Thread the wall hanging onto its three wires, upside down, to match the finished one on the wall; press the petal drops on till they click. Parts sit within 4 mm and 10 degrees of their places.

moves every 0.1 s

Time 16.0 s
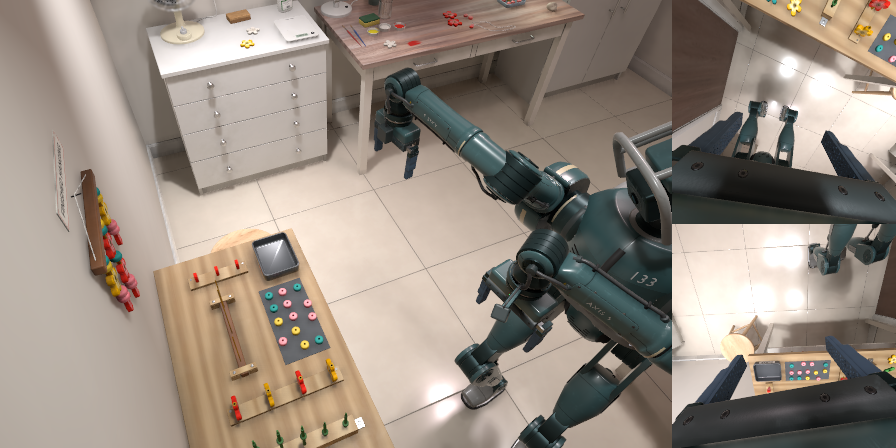C550 R534701470499600500555500416110e583660414 L580703360500600501445500584110e639668318

hold
L503500495
L509500487
L517500474
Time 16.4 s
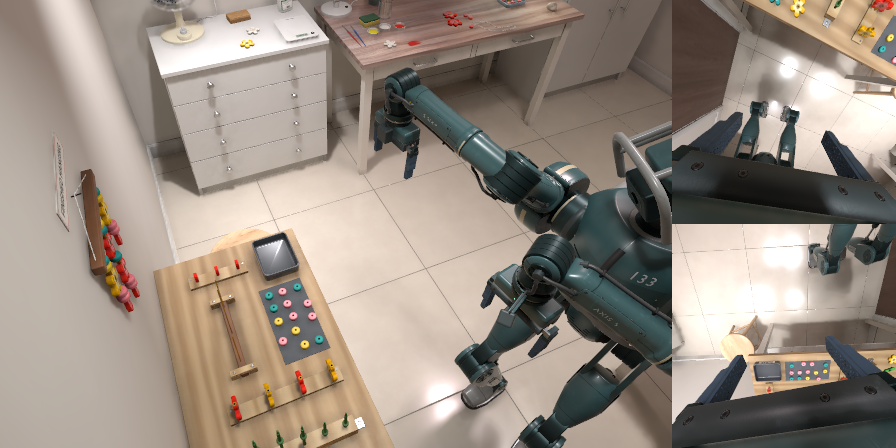C550 R534701470500600500555500416110e583660414 L582703356500600501446500584110e640668315

L524500462
L528500456e533505466
L529500455e535506468
L530499454e540501473
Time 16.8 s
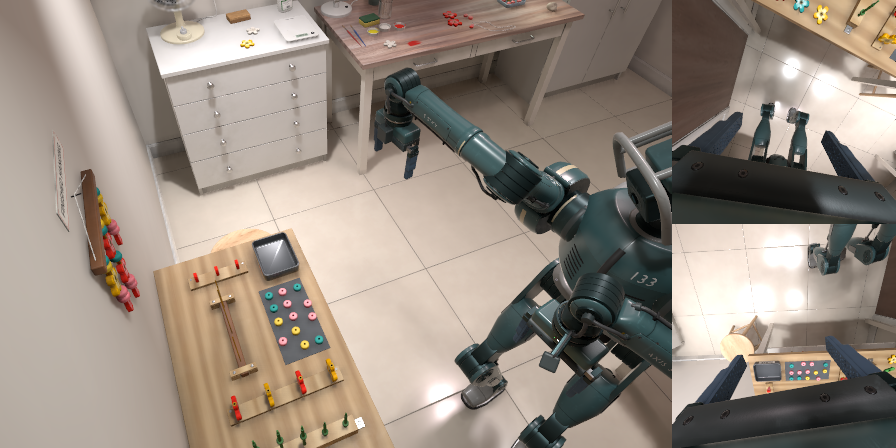C550 R534701470500600500555500416110e583660414 L595703338500600501446499584110e654671301

L530500454e542500477
L530499455e539504479
L529500455e538504483
L524500461e533502489
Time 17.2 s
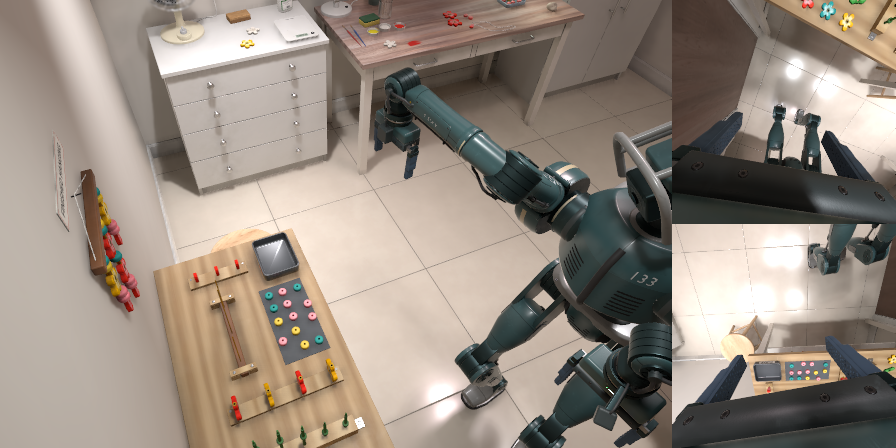C550 R534701470500600500555500416110e583660414 L607703318500600501445499584110e672672292

L518500472e523503493
L510500485
L504500494
hold
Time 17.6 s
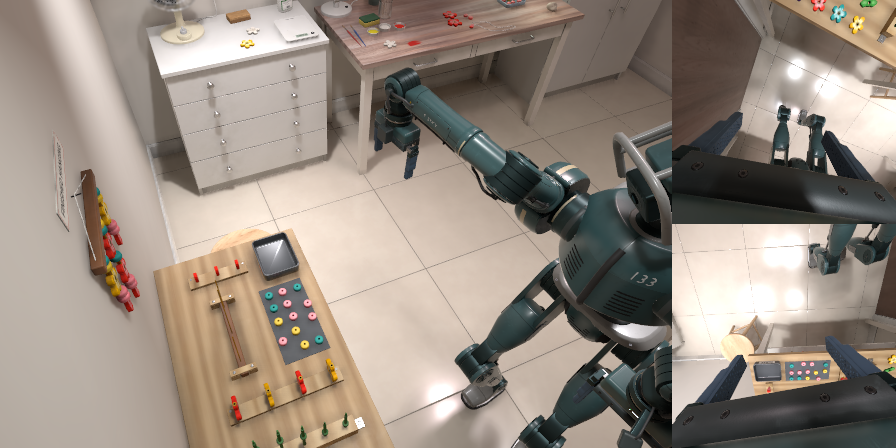C550 R534701470500600500555500416110e583660414 L611703312500600501446499584110e679673290

hold
R512499506504500493500
R525497512508500485500
R530494512509501483500
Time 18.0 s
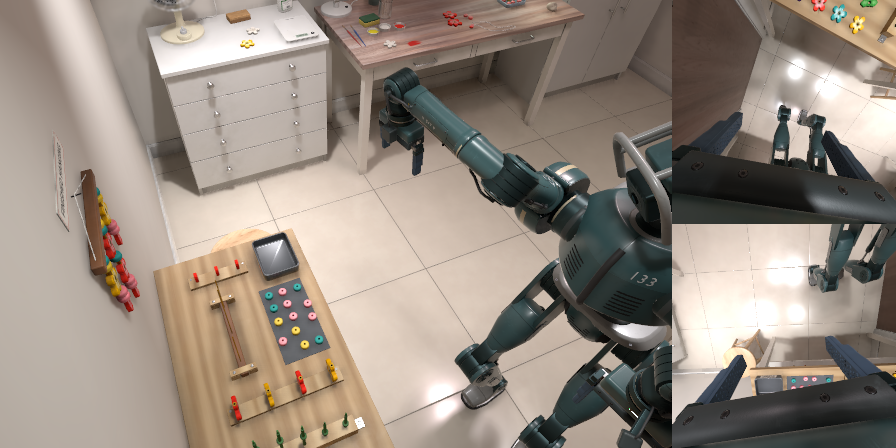C550 R541700473513599508554499416110e582661413 L611703312500600501446499584110e679673290

R531492510510501483500
R531491508510501483500e500506493
R530490507510501482500
R529489508509501482500
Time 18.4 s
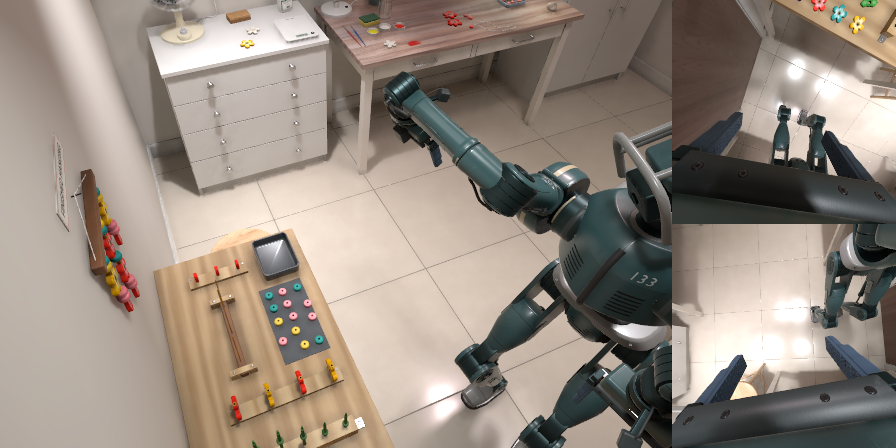C550 R555695476538590522553498415110e582664410 L611703312500600501446499584110e679673290

R528489509509501483500
R527490510509502483500
R527490509509502482500e496509495
R525491508508503482500e497509495
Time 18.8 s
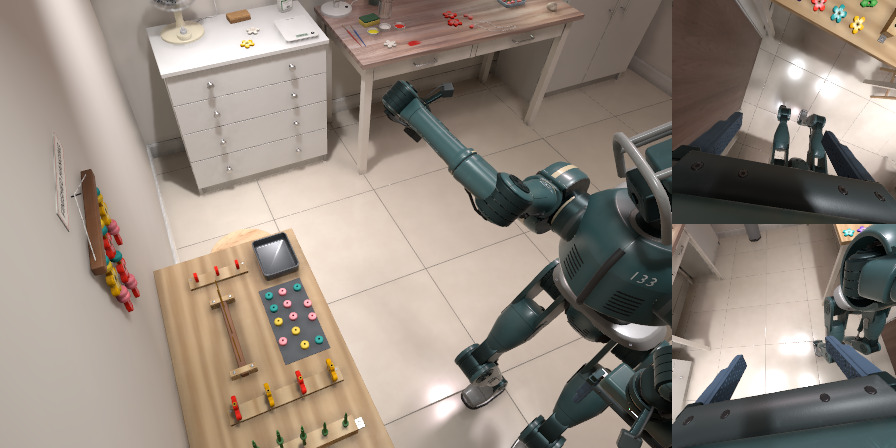C550 R566691481560574531550496413110e580669408 L611703312500600501446499584110e679673290

R524490506508503482500
R523489503508504482500
R522489499508505482500
R520489494507505483500
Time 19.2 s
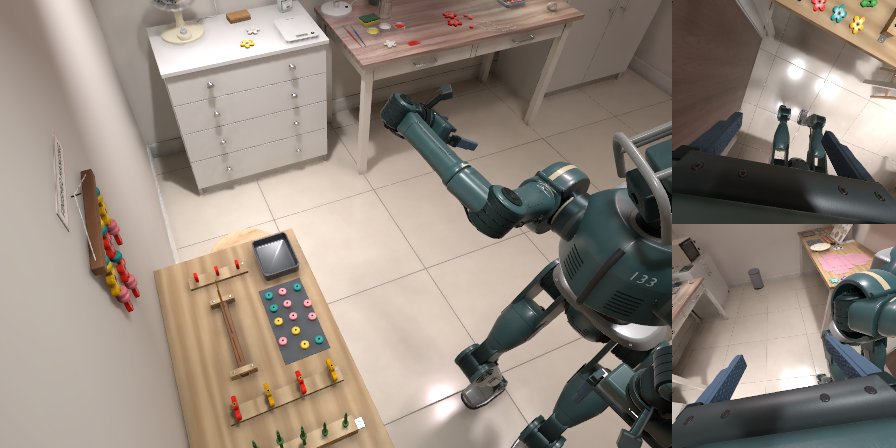C550 R576686481579551534542494410110e578675405 L611703312500600501446499584110e679673290

R518489490507506483500e499513491
R516489486507507483500
R514489483506508483500
R512489480505509484500
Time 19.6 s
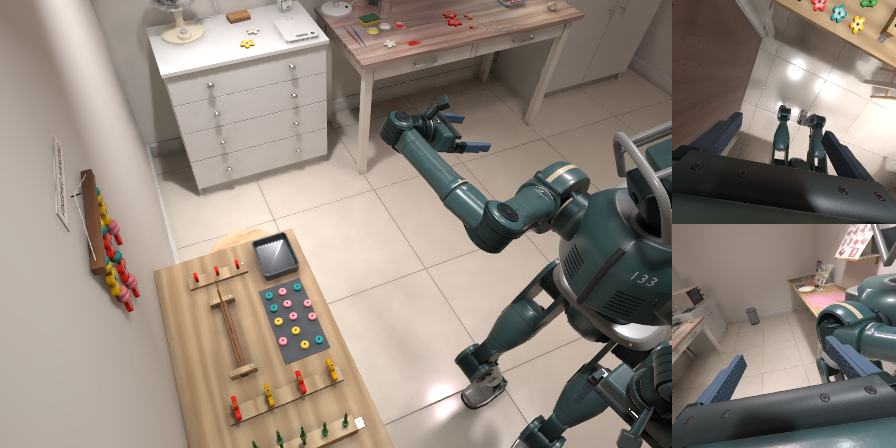C550 R583682475592526528531494405110e577681401 L611703312500600501446499584110e679673290

R510490478504511485500e493527494
R507492475504513486500e489537495
R504494473503514488500e486543499
R501496474502515491500e478563509
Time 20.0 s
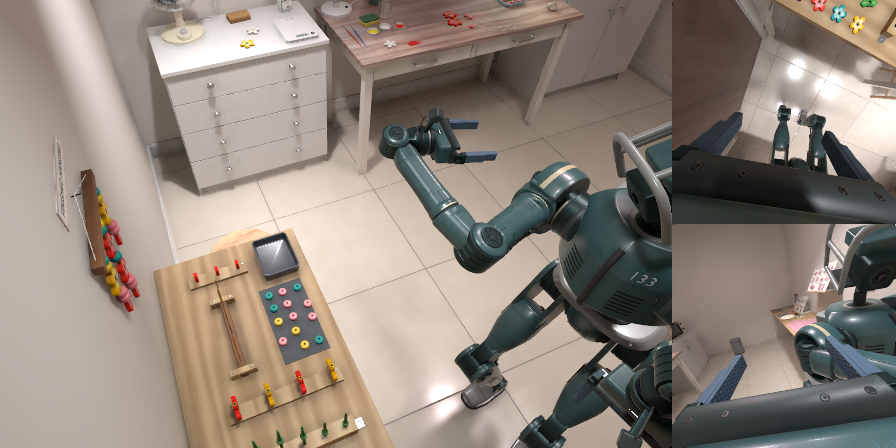C550 R586678464599506510511495401110e573696399 L611703312500600501446499584110e679673290

R498498475502514493500e472581525
R494500474503514494500e474588541
R492502470504515495500e479583558
R490504468504516495500e487568562
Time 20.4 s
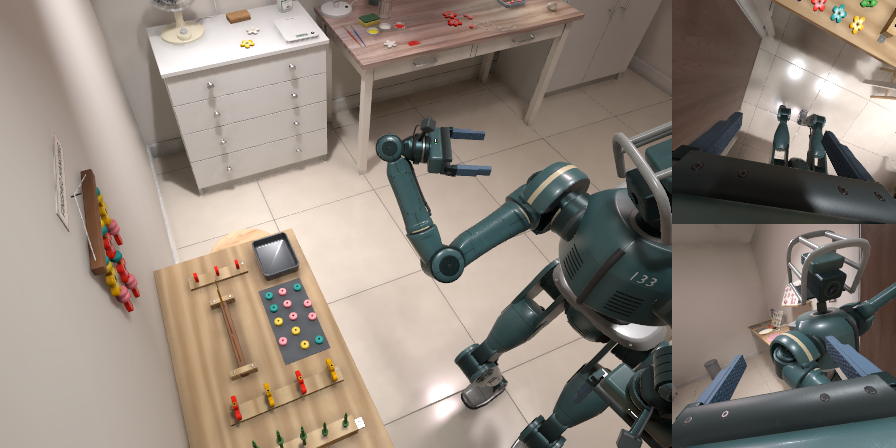C550 R584678451599499489489500401110e563731415 L611703312500600501446499584110e679673290

R488506467504517495500e495548553
R488505467503518495500e500530538 L500500500
R488504467503518495500e502520526
R489504468503517495500e504518523
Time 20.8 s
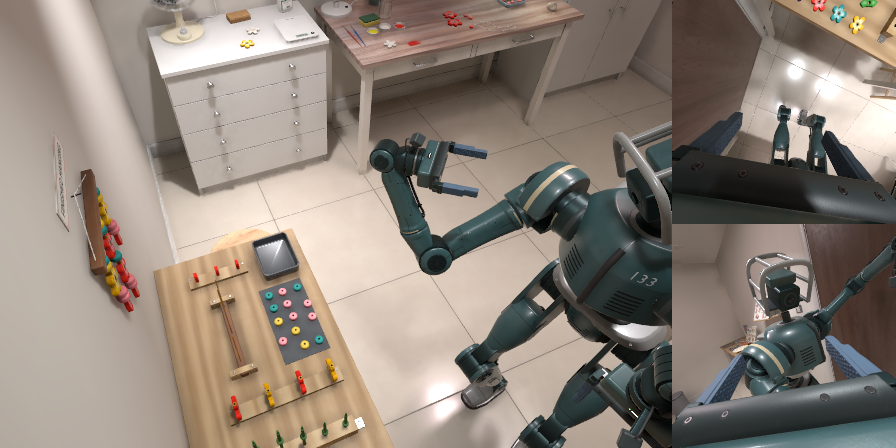C550 R579681436593493463464507407110e562747433 L611703312500600501446499584110e679673290

R488505468503517496500e504518526
R488506469503518496500e505518529
R488506469503518496500e506517531
R488507471503517496500e508515530
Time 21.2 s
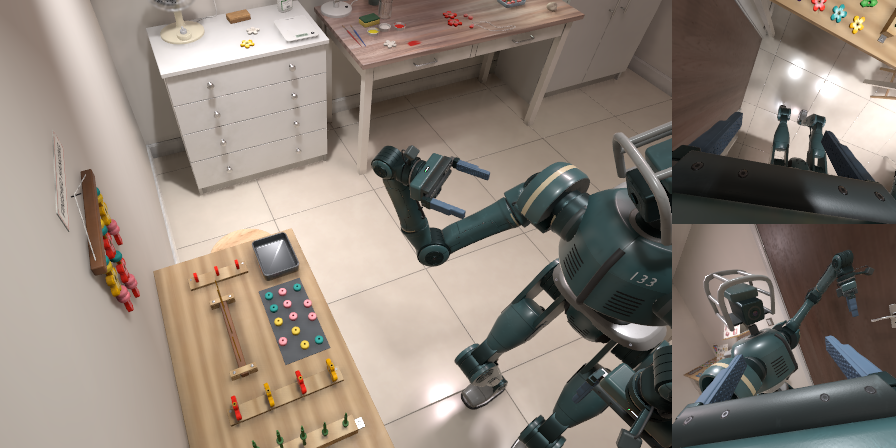C550 R574683423580490440442514420110e564755445 L611703312500600501446499584110e679673290

R487508473502517496500e509514527
R487508475502517496500e510513525
R488509476502517497500e510512520
R488509478502517497500
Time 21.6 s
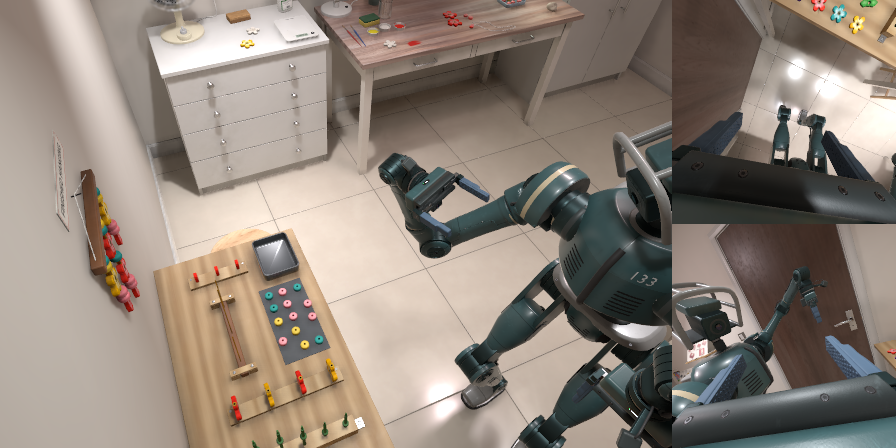C550 R568687411562489422424519437110e568760456 L611703312500600501446499584110e679673290

R488509480501517497500
R489509482501517496500
R490510482501517496500
R490511483501517496500
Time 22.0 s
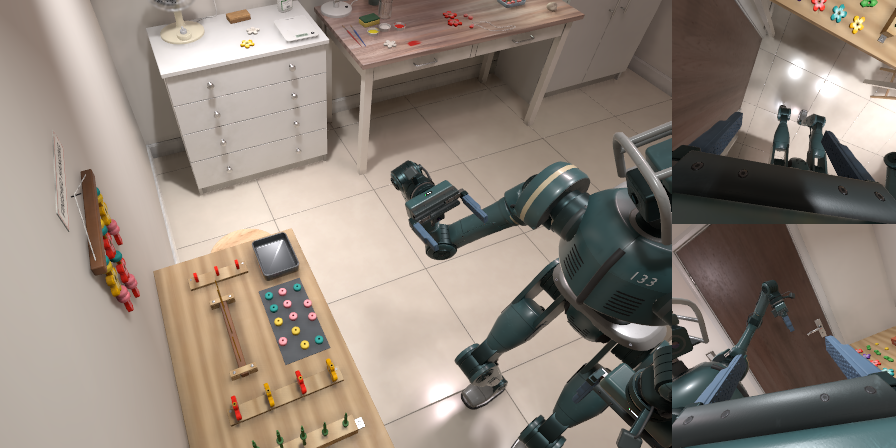C550 R564692403539487409412525459110e573766458 L611703312500600501445499584110e679673290

R491512484501517496500
R491512485502517497500
R492512485502516497500e515512501
R492512486502516497500e515512499
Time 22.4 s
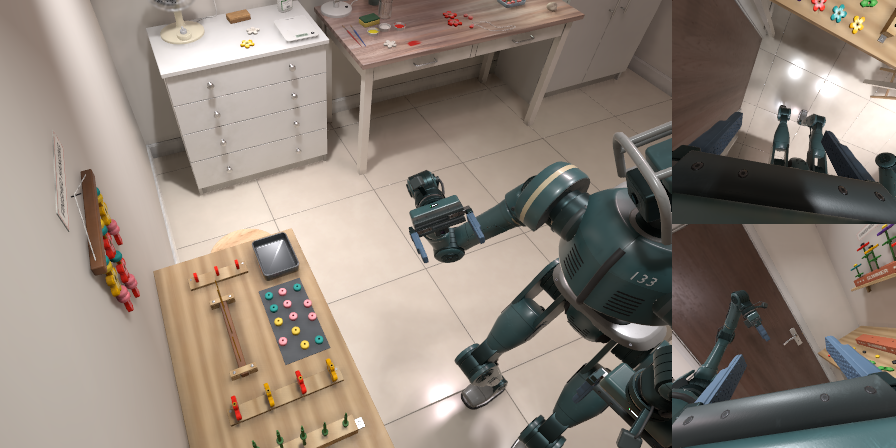C550 R560697396515488402406530483110e580772460 L611703312500600501446499584110e679673290

R490511487502516497500
R492508490501512497500
R496504495500506498500
R499501499
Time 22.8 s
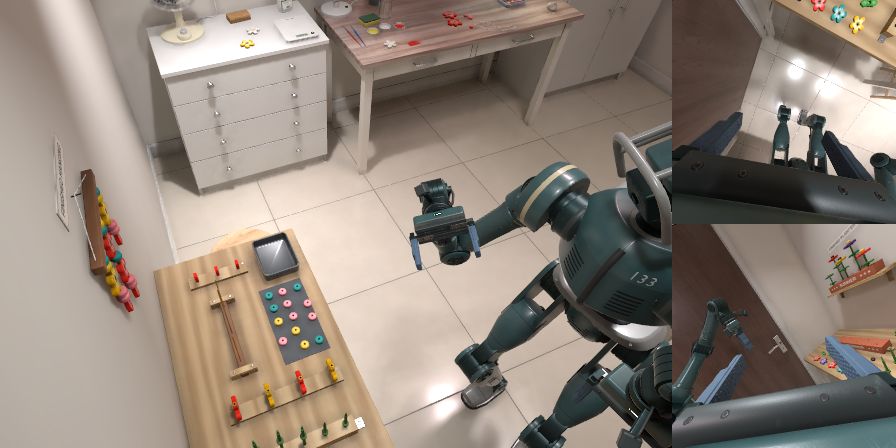C550 R557700393499489401406533497110e584775460 L611703312500600501446499584110e679673290

hold
hold
R501499500500499501500
R503497499499498502500
R506492497498497504500e496497501
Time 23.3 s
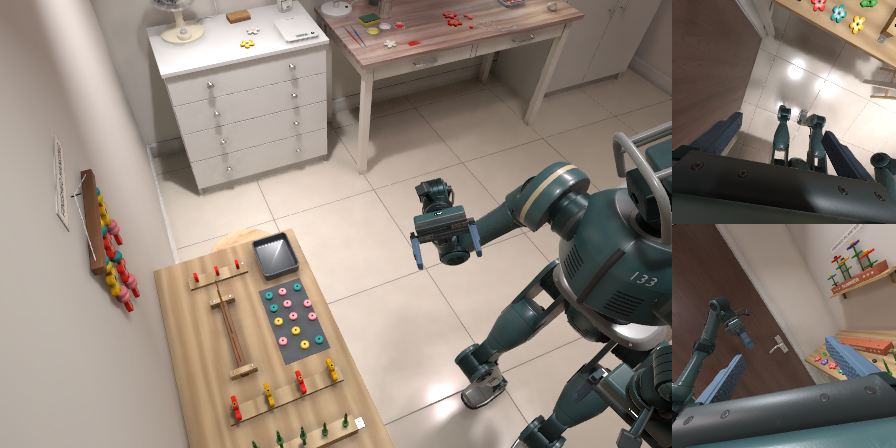C550 R558699393502488401405531495110e584775460 L611703312500600501446499584110e679673290

R511486495495495506500e493495503
R516480494493493508500e491494503
R521475493491491510500e489492501
R525471493489489512500e488490502
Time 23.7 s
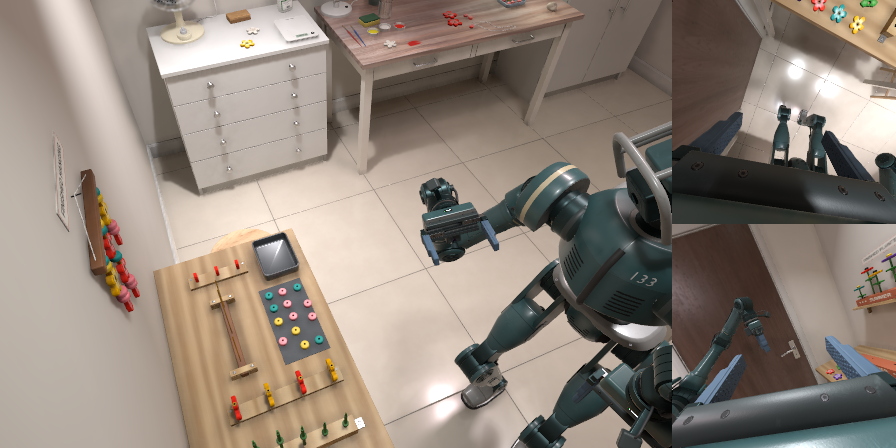C550 R566689390515478404403517481110e580772461 L611703312500600501446499584110e679673290

R528468494486488512500e486488502
R530465496484488511500e485487503
R530464498483488510500e484484504
R529462500482488508500e483481504
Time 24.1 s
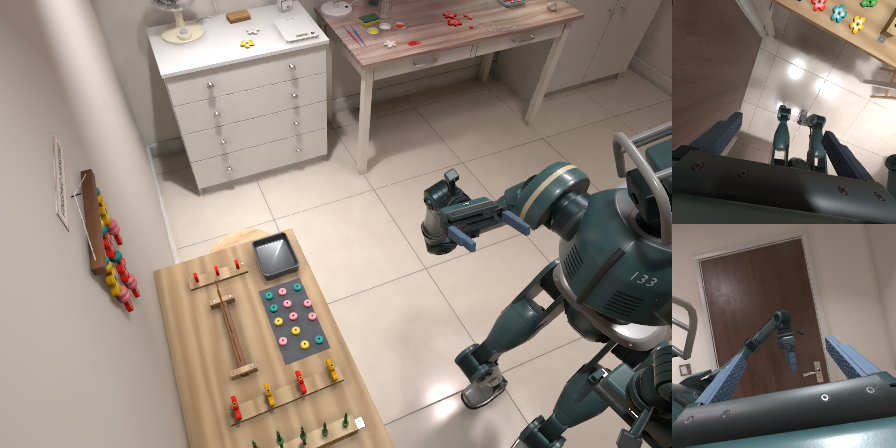C550 R579674389537460416408495462110e573766462 L611703312500600501446499584110e679673290

R524462501482490505500e482480505
R518464500483492501500e482478506
R510466497484495498500e483477507
R501468493486499494500e484475508
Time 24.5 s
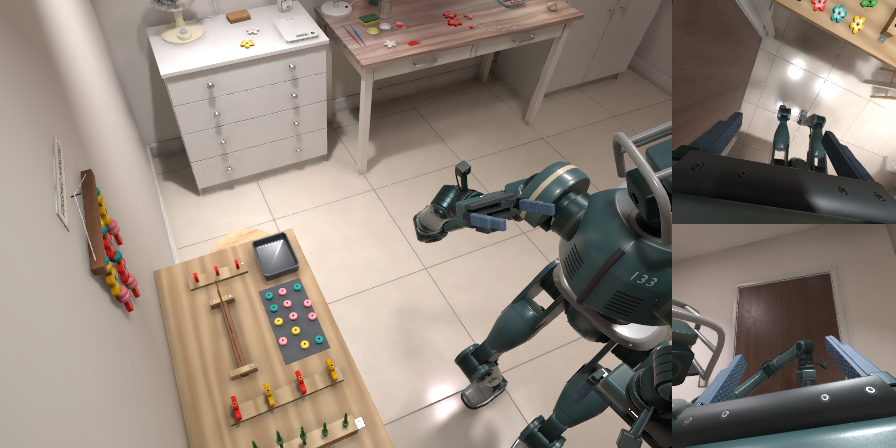C550 R586658388544442432412484456110e565756465 L611703312500600501446499584110e679673290

R490472488490504490500e484473510
R478480481494509488500e486472512
R468489475499514486500e488471513
R462496474504517484500
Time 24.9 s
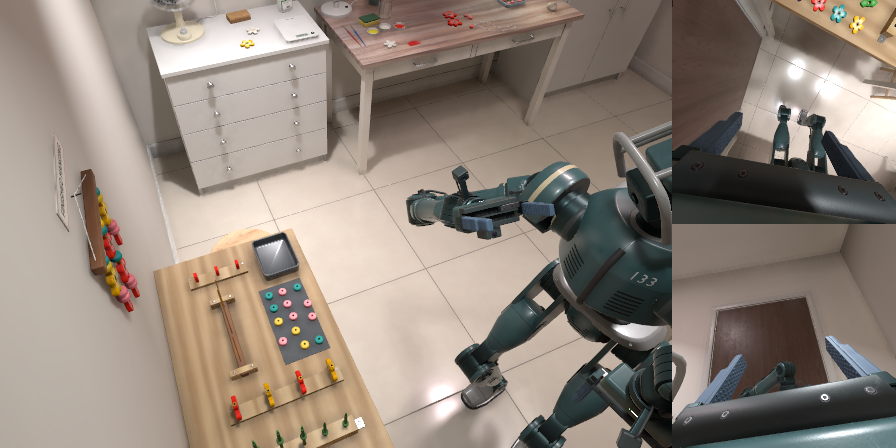C550 R575651378521432430404500471110e559743469 L611703312500600501446499584110e679673290

R460498480506518483500e492474510
R464499486507516481500e493476507
R470506485510513479500e493477503
R476514482513510478500e493478499
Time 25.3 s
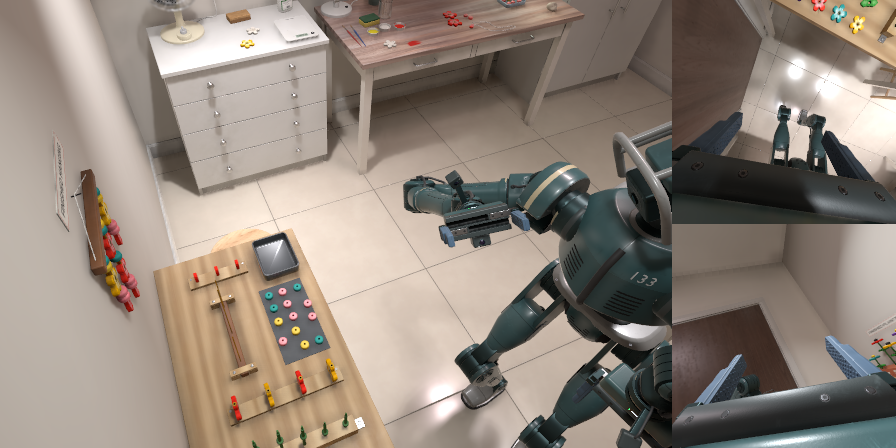C550 R560653371486441421405530495110e555733472 L611703312500600501445499584110e679673290

R480525479517510478500e493478497
R483535480521510480500e494479496
R487543484523510482500e495479498
R491548489525510484500e496479498
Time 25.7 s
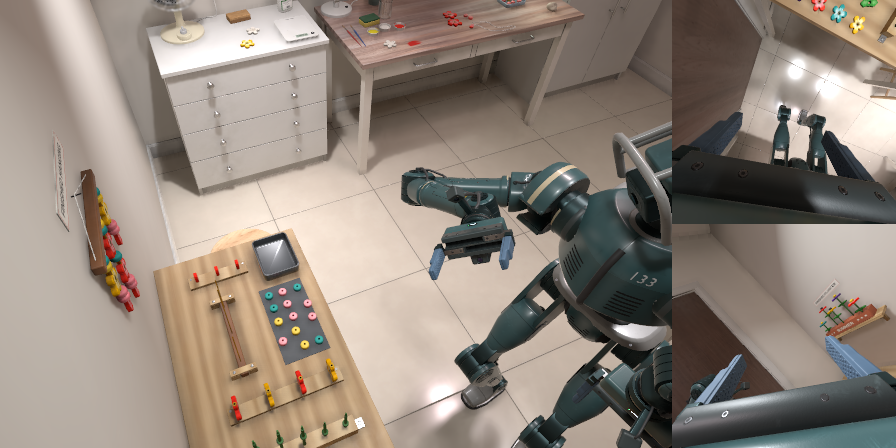C550 R554669363460476412418553522110e553724471 L611703312500600501446499584110e679673290

R494552495528510487500e497479497
R497553501529509489500
R499553508529509491500
R501550515529508492500
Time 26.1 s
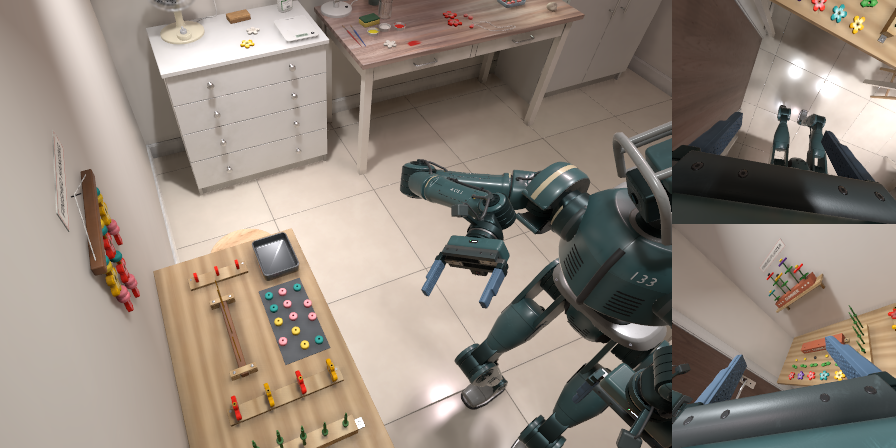C550 R553692365447520417431547555110e552716470 L611703312500600501445499584110e679673290

R503546520528507494500
R504541523527507495500e499483499
R504535525525506496500e500483500 Le500498500
R504530526523505497500e501485500
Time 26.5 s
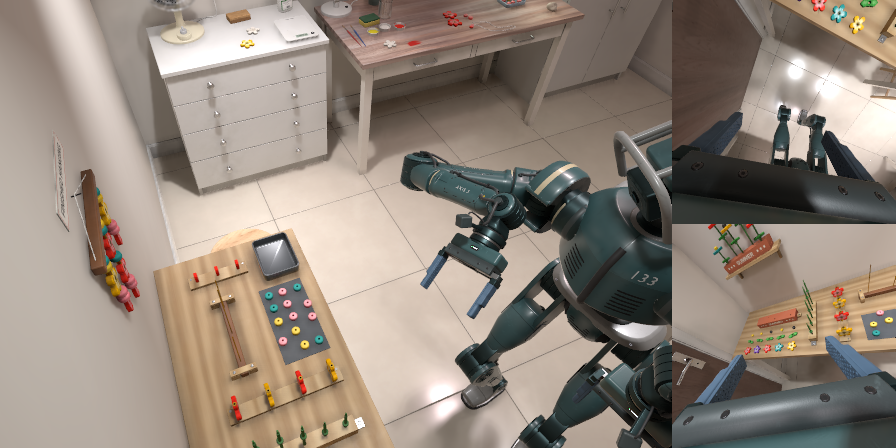C550 R554709375443553437440525576110e552709470 L611703312500600501445499584110e679673290

R504525526521504498500
R503519523518503498500
R503514520515503499500
R502511517512502499500
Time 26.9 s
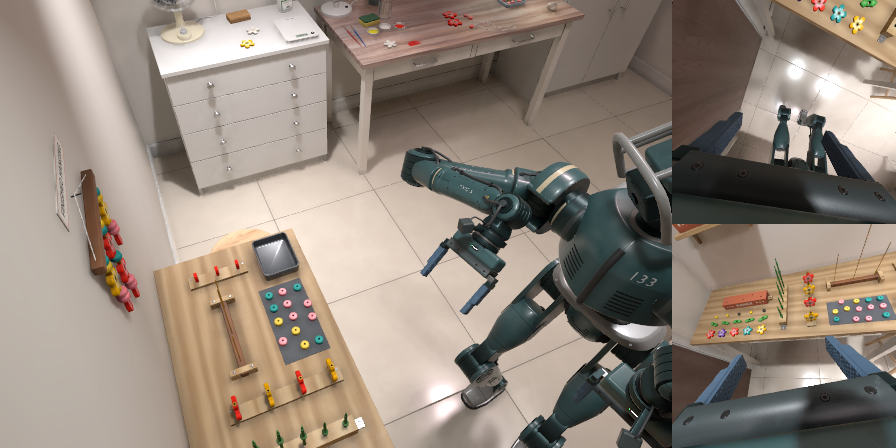C550 R556717385441567455444506583110e552706470 L611703312500600501446499584110e679673290

R502507512509501499500
R501504508506501500500
hold
hold
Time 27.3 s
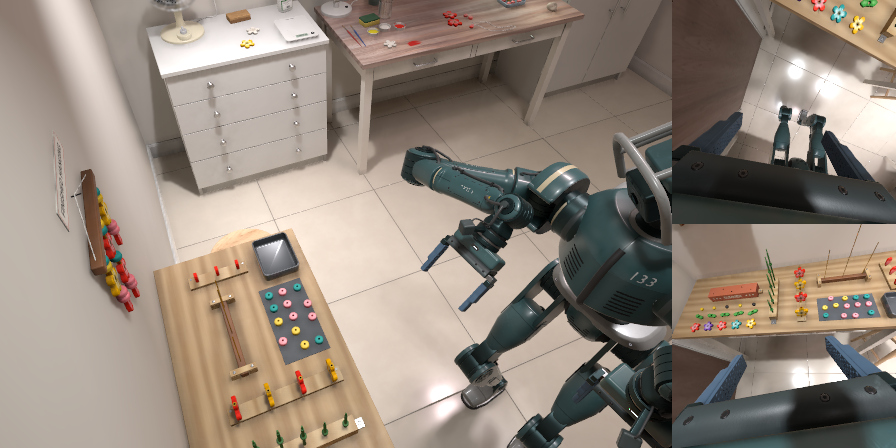C550 R556718388441570461445500583110e552705470 L611703312500600501446499584110e679673290

hold
B502498499
B508494497
B516488494
B524482491
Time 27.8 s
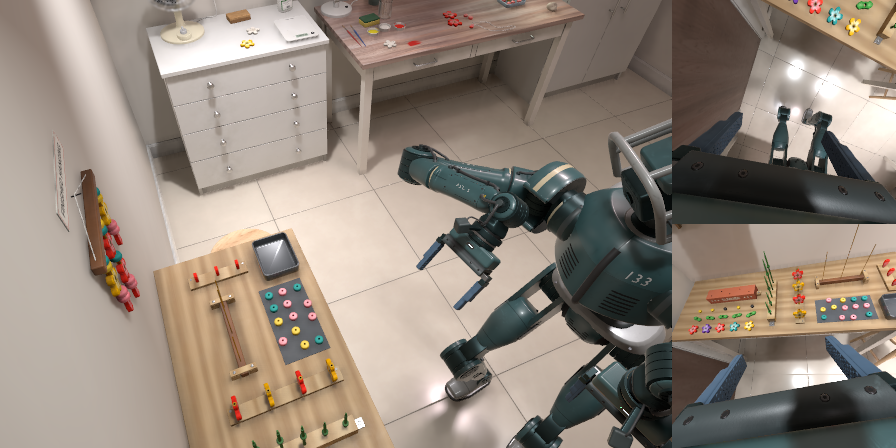C550 R552718389440570462446500584110e548705471 L607703313499600501446499584110e674673290

R498501500500500499500 B530476489
R499501500 B535472486
B539469485
B543466483
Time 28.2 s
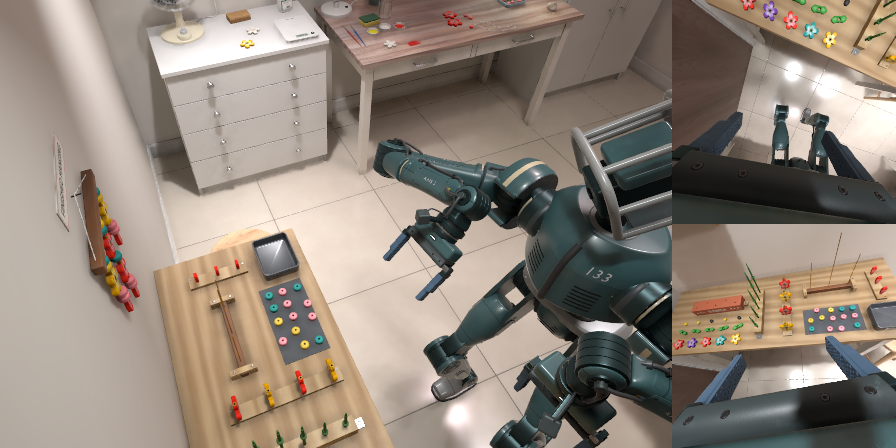C550 R532718396439571464449500586110e532705478 L584703317500600501450499586110e650673292

B545464483
B545464482
B545464483
B544465483
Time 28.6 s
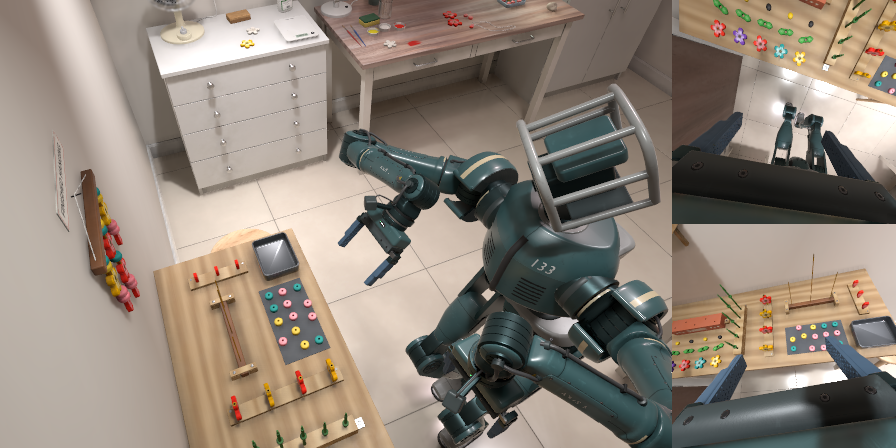C550 R506718406437571467454500589110e510705487 L553703325500600501454499589110e618673296

B540468484
B536471486
B531475488
B525480490
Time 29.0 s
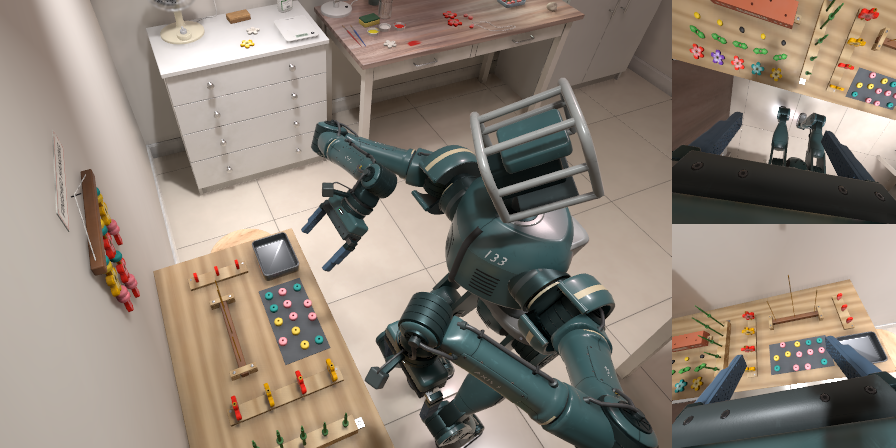C550 R485718415436571470458500591110e493705496 L529703332500600501458499591110e593673300

B519486492
B511492496
L501500499500500500500
hold
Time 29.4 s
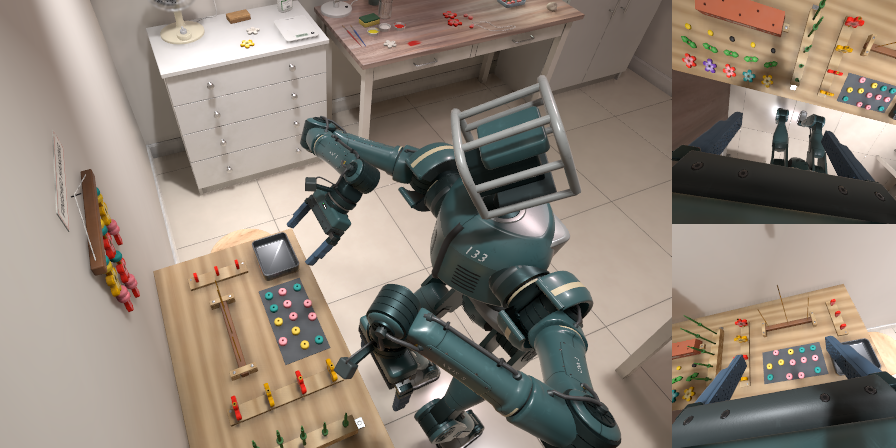C550 R478718418436571471459500591110e487705500 L520703335500600501460499591110e584673302

hold
L500500500
hold
hold
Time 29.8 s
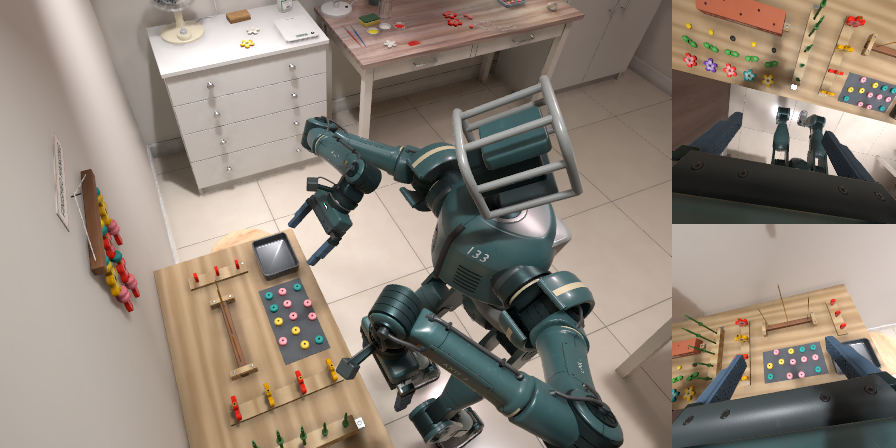C550 R479718418436571471459500591110e488705499 L521703334500600501460499591110e584673302

R500501500500500500460
R497509500500500500460
R492520500500500500460
R487534500500500500460
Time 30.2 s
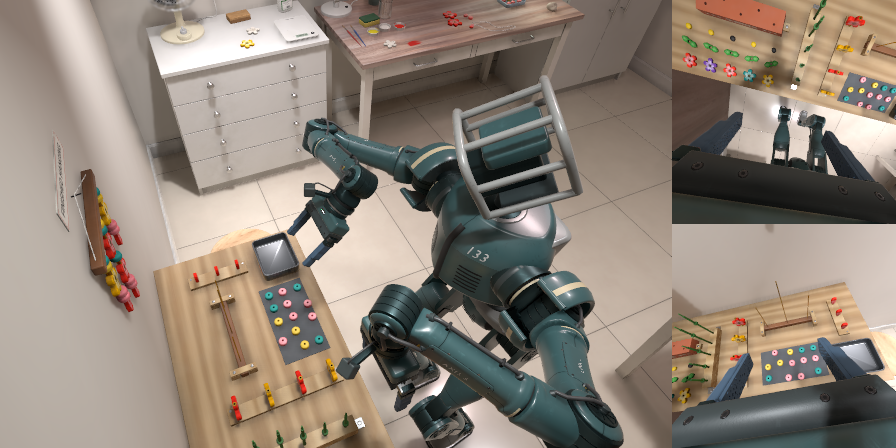C550 R476724418436571471459500591086e488707501 L521703334500600501460499591110e584673302

R484545500500501500460
R482551501500501500460
R482551501500500500460
R482550501500500500467
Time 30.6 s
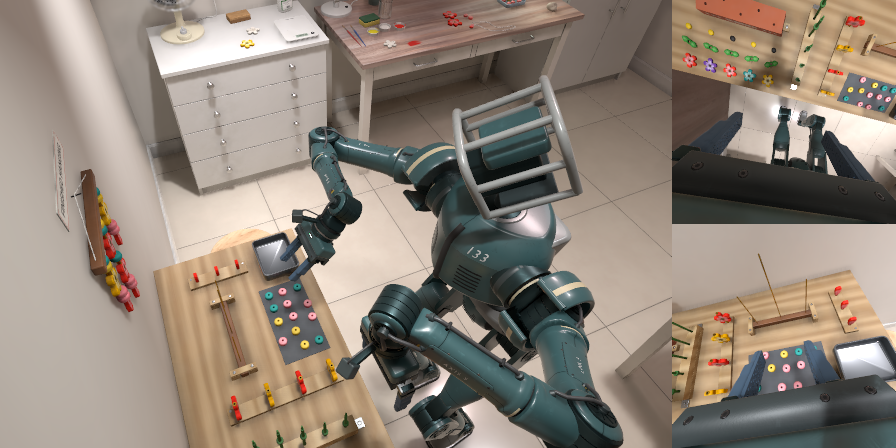C550 R468746418436571472460500591050e491718506 L521703334500600501460499591110e584673302

R481551500
R481552500
R482551501
R482550501500501500500
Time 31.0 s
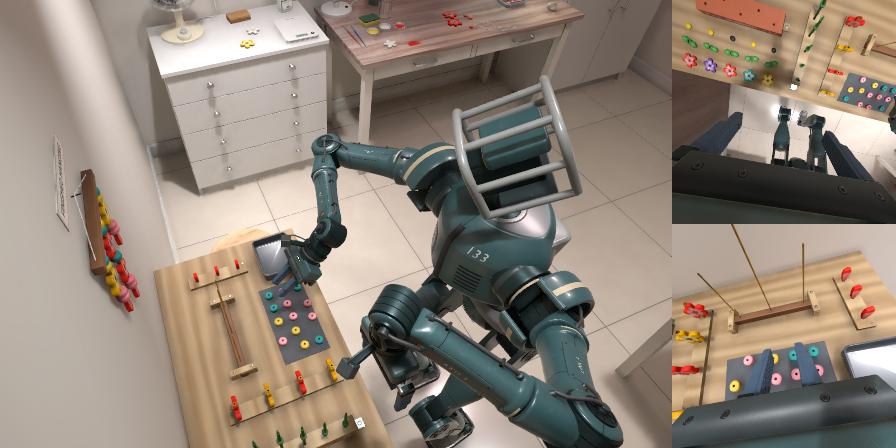C550 R460769418436571472460500592031e494727509 L521703334500600501460499591110e584673302

R483548500
R487538499
R491525500
R495513501
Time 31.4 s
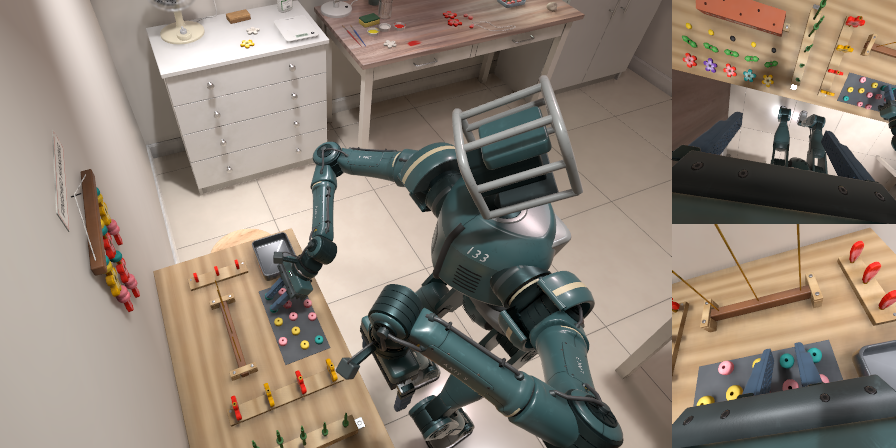C550 R455783418435571472460500592031e495734507 L521703334500600501460499591110e584673302

hold
hold
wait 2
R501506499
R501513499
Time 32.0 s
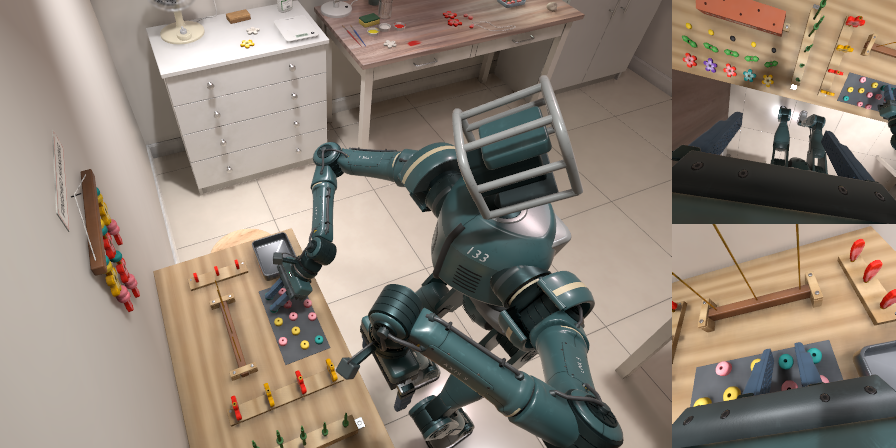C550 R455784418435571472461500592031e495734507 L521703334500600501460499591110e584673302

R501517499
R500515499499500501488
R501510499
R501504499500500500500
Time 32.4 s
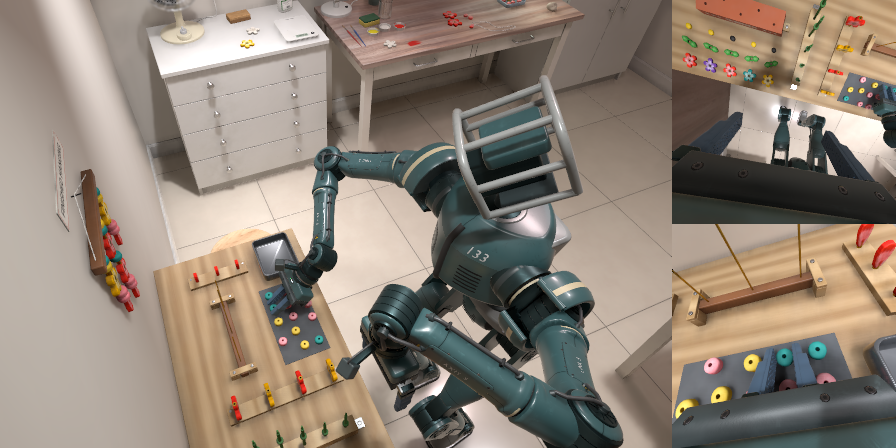C550 R455790418435570472460500592023e496737507 L521703334500600501460499591110e584673302

R501503500501500499493
hold
R501503500500500499500
hold
R501502500
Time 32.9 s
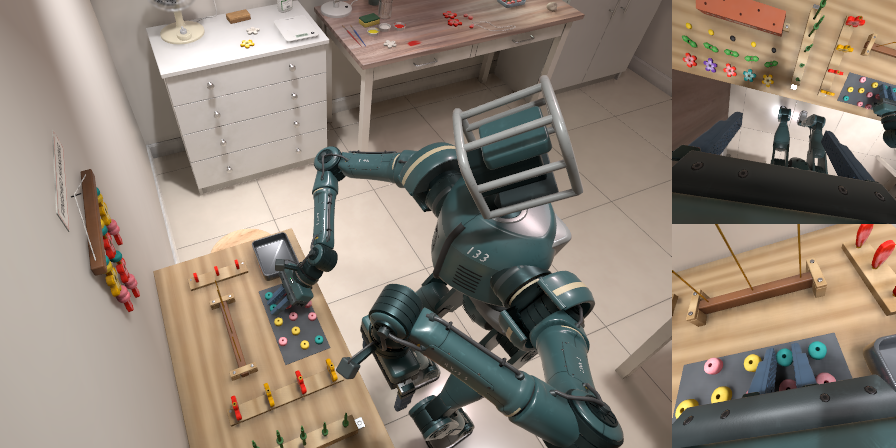C550 R455790418435570472461500592022e496737506 L521703335500600501460499591110e584673302

R501495500
R499486500
R492472500e495484502
R485463501
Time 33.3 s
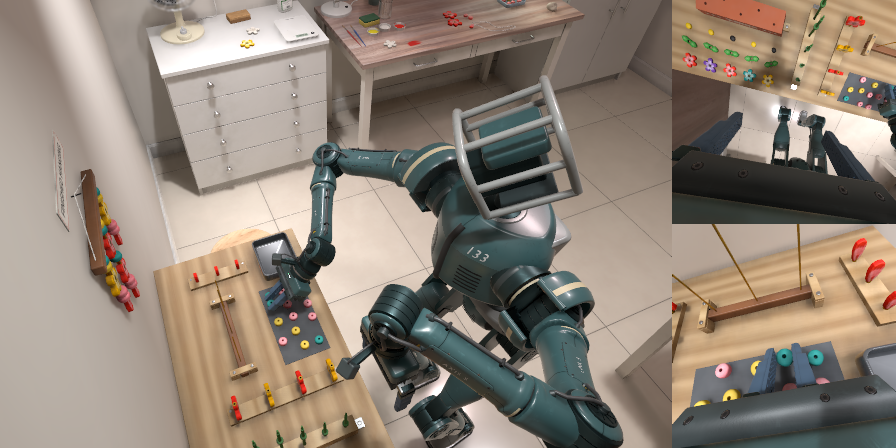C550 R453782418435571472461500592022e495734507 L521703334500600501460499591110e584673302

R476459501
R470460501
R468461501
R468462502
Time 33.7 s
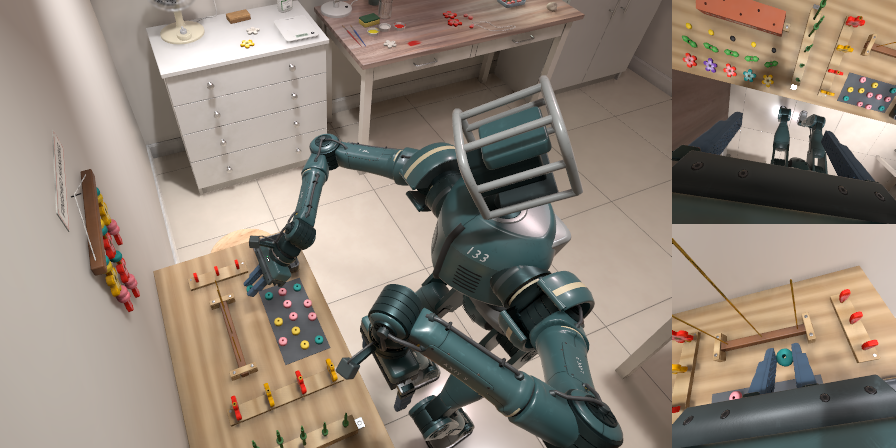C550 R440765418435571472461500592022e492726507 L521703334500600501460499591110e584673302

R467462502
R468465503500500501500
R474475503
R482485503
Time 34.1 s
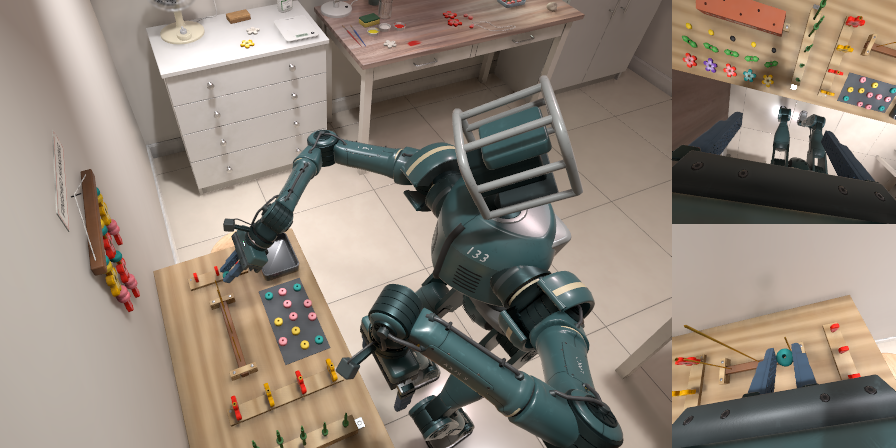C550 R428752419435571472461500592022e490720505 L521703334500600501460499591110e584673302

R490493502
hold
hold
hold
hold
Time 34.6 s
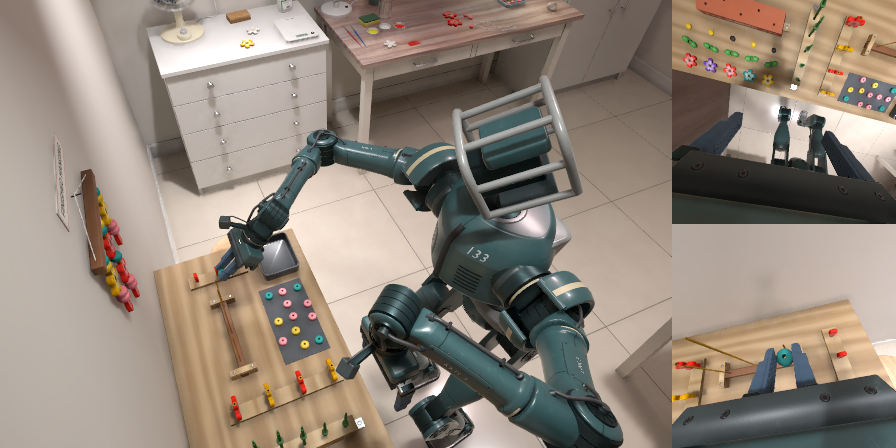C550 R426751419435571472461500592022e490719504 L521703334500600501460499591110e584673302

R492500497
R485500493
R487501493
R493503497
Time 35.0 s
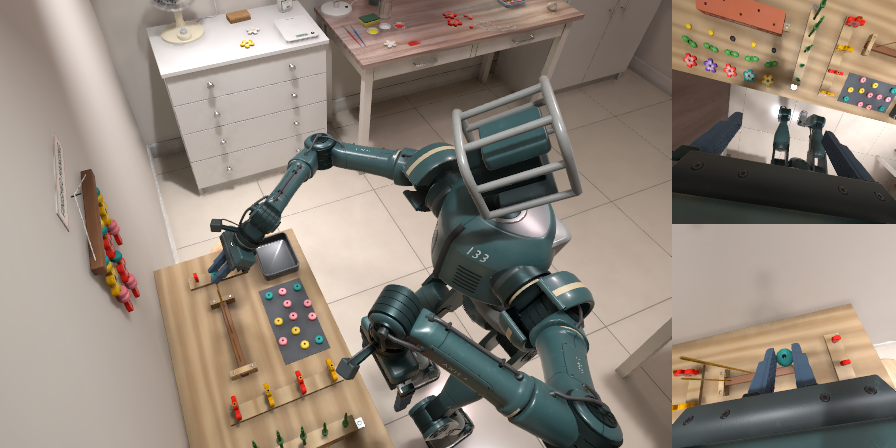C550 R422751417435571472461500592022e488720501 L521703334500600501460499591110e584673302

R498505499
R499507499
R499508499
R500507500
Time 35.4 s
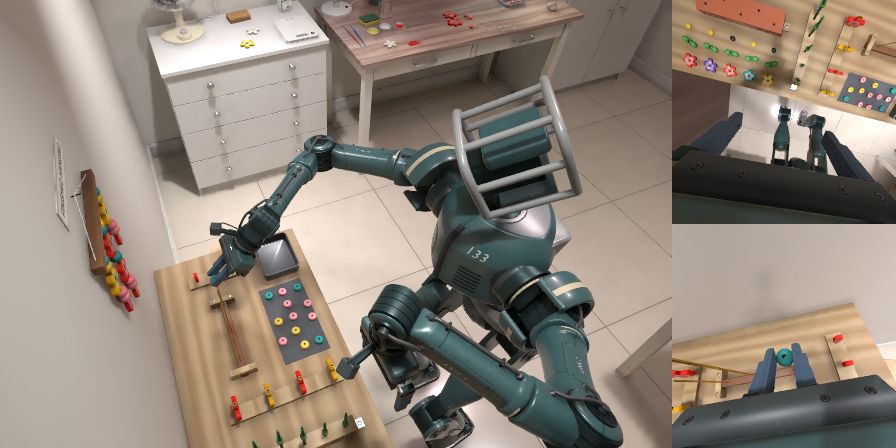C550 R421754417435571472461500592022e488721500 L521703334500600501460499591110e584673302

R501505500
hold
R500500500
hold
R500501500
R500508500
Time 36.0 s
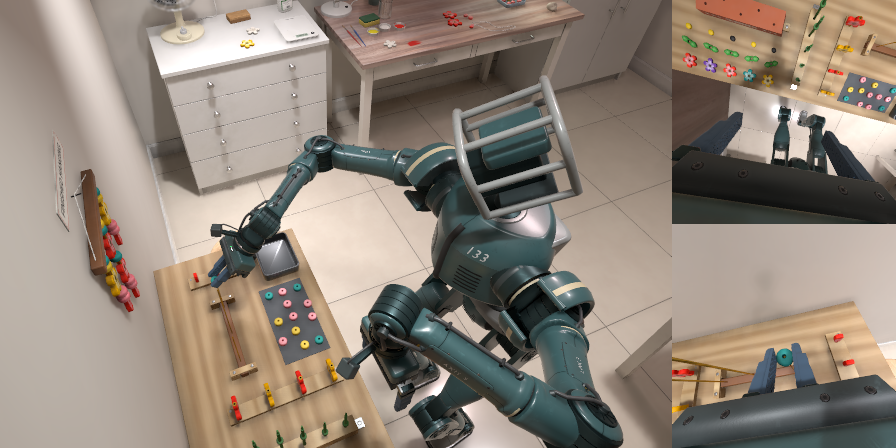C550 R421755417435571472461500592022e488721500 L521703334500600501460499591110e584673302

R500518500
R500531500
R500542500
R500548500
